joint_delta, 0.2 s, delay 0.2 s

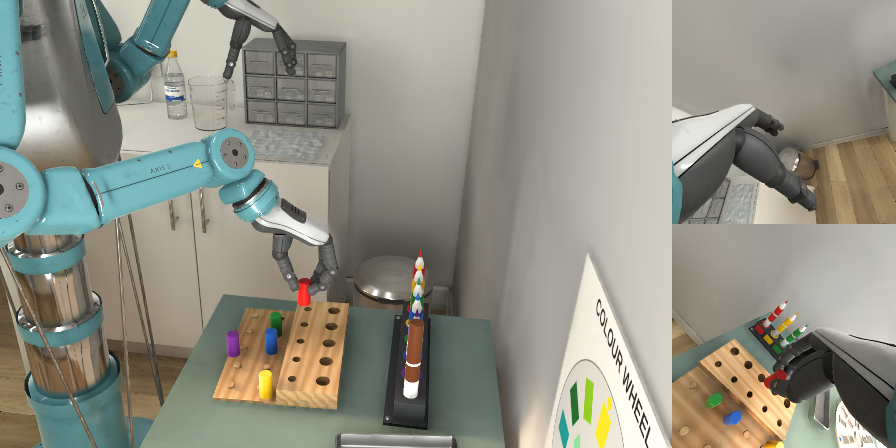R joints -11 40 -16 116 4 -65 53, 364 -331 130, 0 0 -100, 95 -32 0, 9, tips 16 36 124, 24 60 125, 7 60 125. L joints 23 -4 -32 126 -13 -115 25, 403 71 340, 0 0 -100, -100 0 0, 96, tips 15 12 123, 21 -106 124, 4 -106 125. Torso joints 470. Base. Camera 135 -1096 630, 30 84 -45, 94 -33 2

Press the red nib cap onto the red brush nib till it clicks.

R692460464398565441424491t502517493i498491497m499491496 B500500500
